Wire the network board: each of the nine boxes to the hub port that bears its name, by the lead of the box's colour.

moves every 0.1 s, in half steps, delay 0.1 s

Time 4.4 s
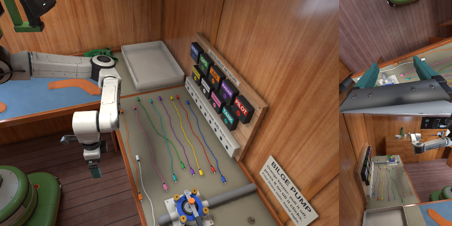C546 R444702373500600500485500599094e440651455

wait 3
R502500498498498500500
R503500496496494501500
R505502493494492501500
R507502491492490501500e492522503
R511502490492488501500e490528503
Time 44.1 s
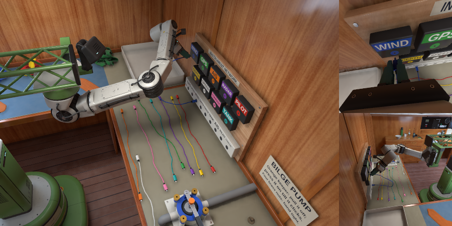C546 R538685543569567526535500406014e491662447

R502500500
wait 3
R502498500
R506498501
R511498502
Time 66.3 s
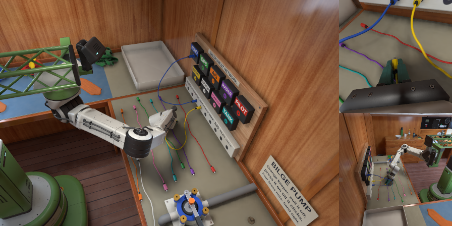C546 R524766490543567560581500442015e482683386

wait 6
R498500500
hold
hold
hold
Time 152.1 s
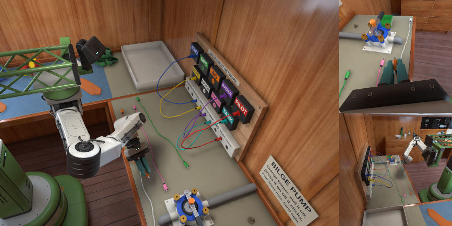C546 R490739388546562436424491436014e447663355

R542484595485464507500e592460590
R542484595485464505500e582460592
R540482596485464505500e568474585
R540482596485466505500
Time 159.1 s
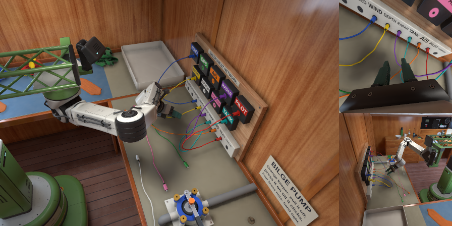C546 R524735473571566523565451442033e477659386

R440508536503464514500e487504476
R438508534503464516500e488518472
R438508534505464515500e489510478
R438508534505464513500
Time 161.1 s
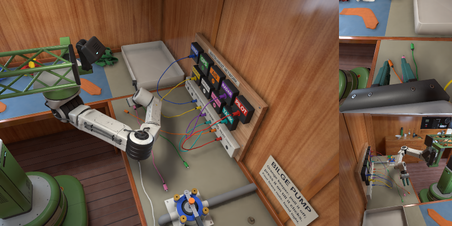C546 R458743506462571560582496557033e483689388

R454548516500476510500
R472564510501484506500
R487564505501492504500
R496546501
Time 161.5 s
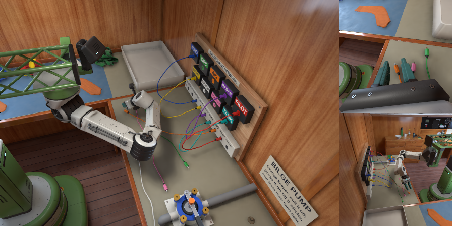C546 R450753509449567554573500569033e486702395

R500524500
hold
hold
hold
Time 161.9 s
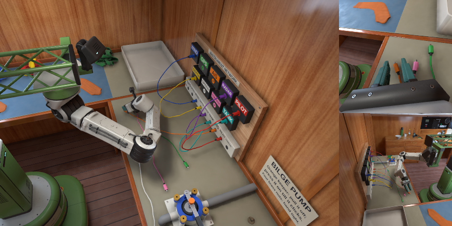C546 R449758509448567553572500569033e485707396

R500518498
R501538496
R502544498
R502534498
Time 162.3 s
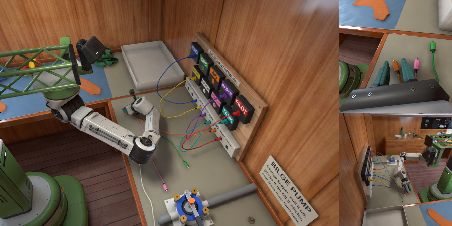C546 R450763509449567553572500569033e484709396

R500520498
hold
hold
R500500500500500500467
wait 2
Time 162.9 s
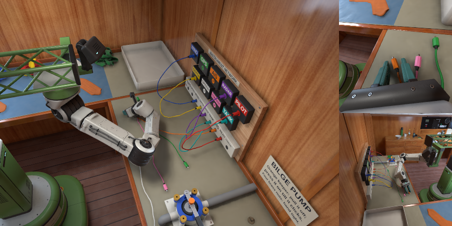C546 R450767509449567553572500569033e483712396

hold
hold
hold
hold
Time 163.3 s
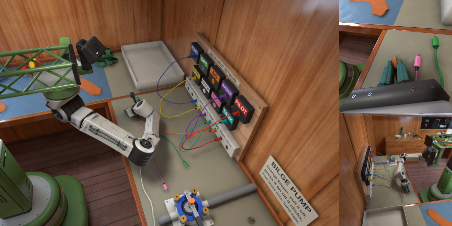C546 R450767509449567554572500569014e483712396

hold
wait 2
R505480497
R513458493500502500500
R528434488500512500500
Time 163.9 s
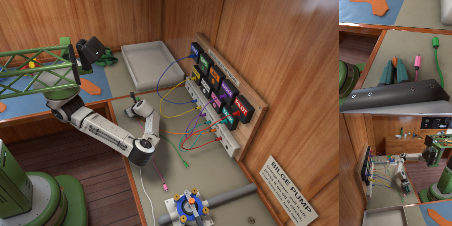C546 R450765508448567553572500569014e483712396

R537420483500522500500
R545418482500530500500
R547424483500536500500
R554426484500540500500
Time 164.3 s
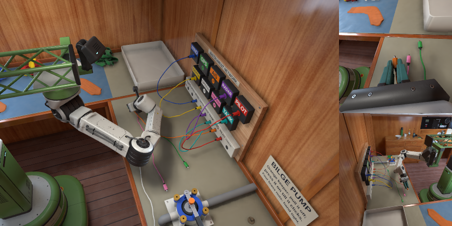C546 R457750505457567560581500558014e482701388

R560424483502540500500
R567424481502540500500
R571424480500540500500e473420463
R573424480500540500500e472414474
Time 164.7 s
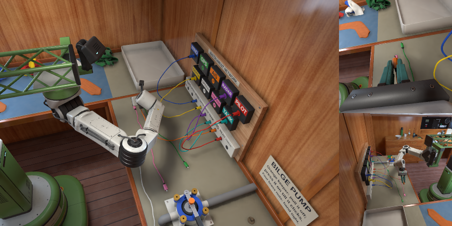C546 R470735502476567570595500533014e477686378

R573424480500540500500
R573424478500540500500
R575422477500540500500
R575424477502540500500
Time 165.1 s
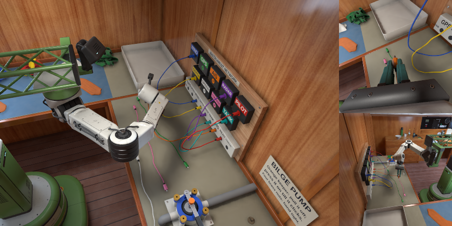C546 R485719497497567574600500504014e471668373

R573424478502540500500
R573424478500538498500e471438500
R573422478500538498500e480458502
R574422475500540500500e488476503
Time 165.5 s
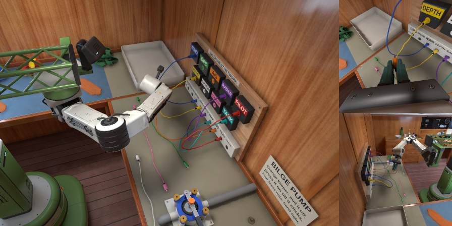C546 R501703492518567572597500476014e464653372

R574424473500540500500e495484505
R574424473500540500500e502488510
R572424476500540498500e509490514
R572424476500540498500e517494521
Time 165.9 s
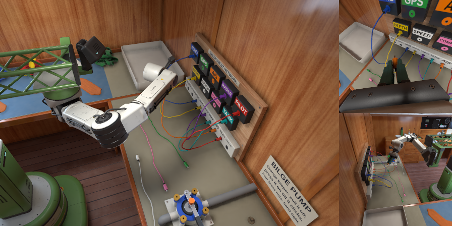C546 R516686487538567564586500449014e463649373

R572430476500540500500e522498526
R571448480500540500500e528500533
R569472489500540500500e533502540
R569502499500542498500e541510546
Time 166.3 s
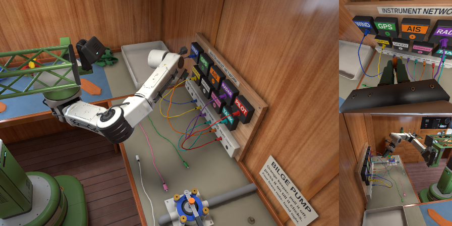C546 R532672482554567551568500427014e467649378

R570528509500540498500e547518553
R569548517498538500500e546514559
R570556521498532500500
R566554522500522498500
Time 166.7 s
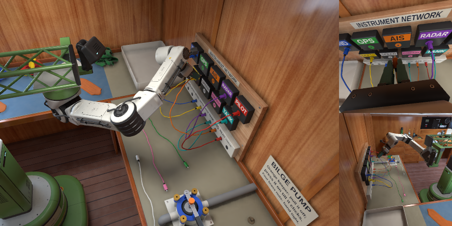C546 R547676483566567533544500410014e476652389

R558546520500510498500
R538530514
R518516508
R505506503
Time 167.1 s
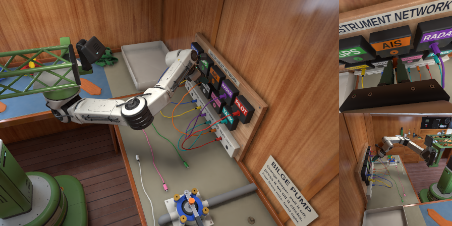C546 R559685487570567526535500406014e482655397

hold
hold
hold
hold
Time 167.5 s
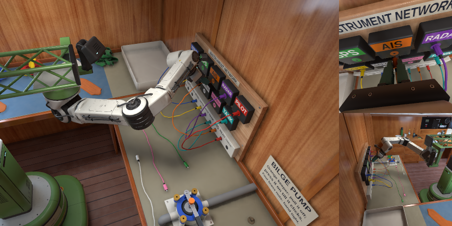C546 R559686487570567526535500406014e482656398

hold
R502500502
R507500503
R509500504
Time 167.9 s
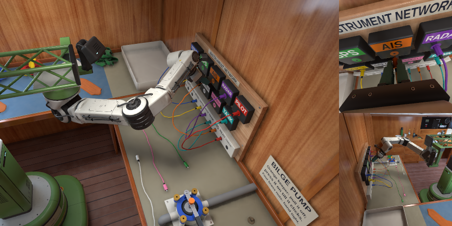C546 R560686487570567526535500406014e483656398

R511498504
R511498504
R511500504
R511500504
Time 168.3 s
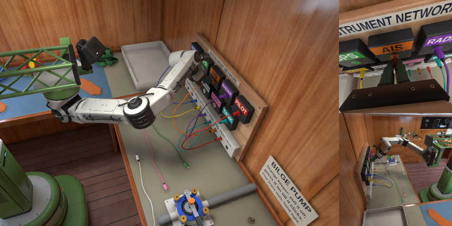C546 R562686488570567526535500406014e483656399

R513500505
R518500506
R520500506
R520500508
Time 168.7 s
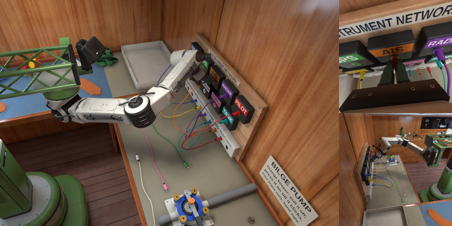C546 R563686489569568526535500406014e484657401

R520500508
R500500500502500498500
hold
hold
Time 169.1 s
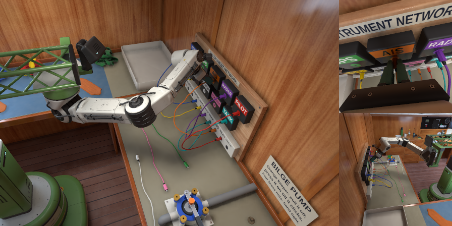C546 R563686489569568526535500406014e484657401

hold
hold
hold
R500498502500500498513
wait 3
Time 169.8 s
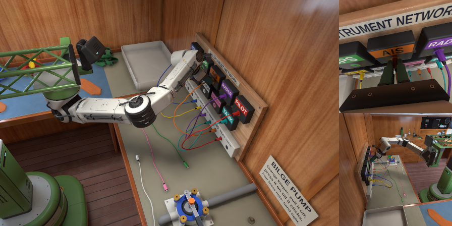C546 R563686489569567525535499406014e484657401

hold
R500500500
R493494497
R480482492
